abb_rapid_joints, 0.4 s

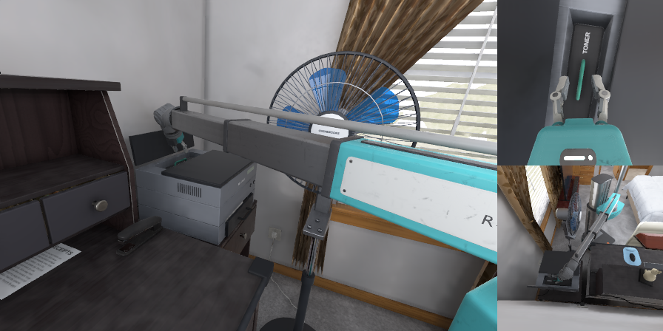R joints 71 255 272 -29 -70 58, 321 -1043 165, -32 -48 -82, -83 55 0, 34. Torso joints 585. Camera 467 -45 437, -41 -86 -31, -91 41 7
MoveAbsJ [70.7,254.7,271.6,-29.1,-69.9,58.0], vmax, fine, tool0;
g_MoveTo 34.3;
Set_torso [585.4];

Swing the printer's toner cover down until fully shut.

MoveAbsJ [71.4,219.8,236.3,-26.2,-49.1,36.4], vmax, fine, tool0;
